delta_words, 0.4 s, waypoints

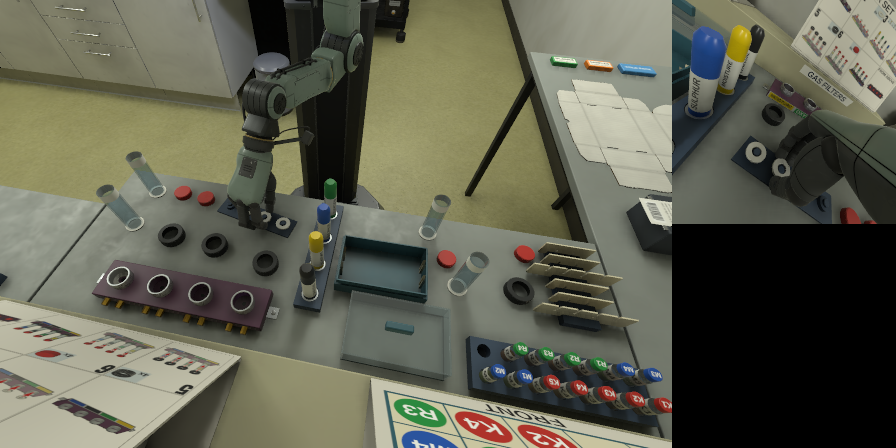R -163 598 444, 0 100 1, -36 1 -93, 27, tips 20 32 148, 30 78 149, 8 78 149, -14 50 69. Base. Camera 622, 1 82 57, 100 -2 0

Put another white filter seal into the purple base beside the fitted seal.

R left 13 up 24 near 12 tipaway 0 close 15t500504499i500497499m500499500r500500500
